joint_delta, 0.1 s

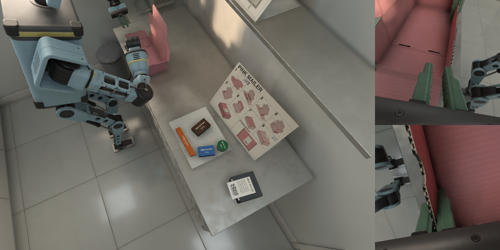R joints 68 21 -74 111 -126 94 -9, 362 -20 45, -1 14 -99, 100 -1 -1, 3. L joints 71 77 -78 106 -37 50 -97, 391 272 124, 4 -86 -50, -100 -4 -1, 16. Torso joints 453. Base. Camera 243 -967 1071, 19 39 -90, 90 -44 0

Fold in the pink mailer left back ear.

R499502500503498498500497 L501500500501499499502500 B501476501
